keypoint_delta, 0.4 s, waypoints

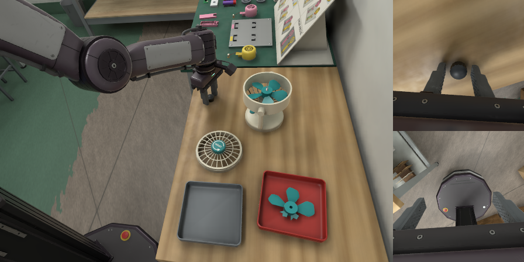R -243 501 -75, 0 100 0, -62 0 -78, 110. L -39 622 626, 1 100 0, -60 0 -80, 41. Base. Camera 1436, -11 79 61, 99 14 0

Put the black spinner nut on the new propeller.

R500500500500500501500500501 L500500500524500533476500469 B500500500
